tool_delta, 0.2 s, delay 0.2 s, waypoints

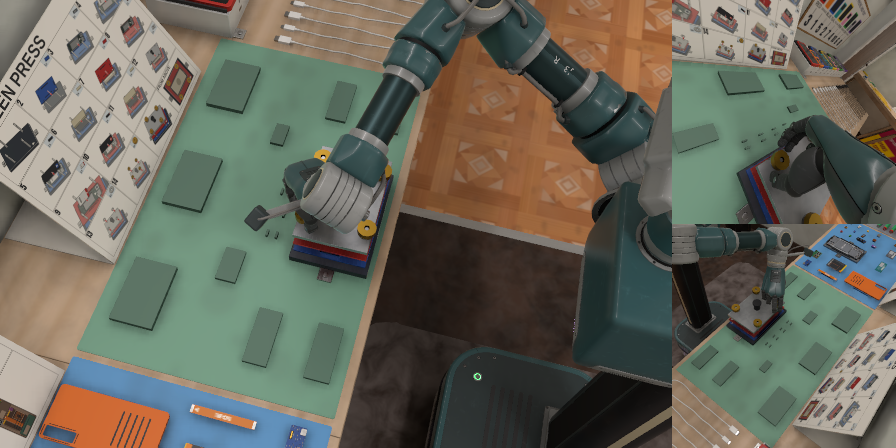R -29 966 568, 1 100 0, -32 0 95, 37, tips 15 21 124, 23 73 125, 6 73 125, -10 40 66, -21 39 60. Base. Camera 1051, 2 87 49, 100 -2 0

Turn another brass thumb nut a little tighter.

R500499500500500445501t500499500m500501500r500500499l500500500 B500500500
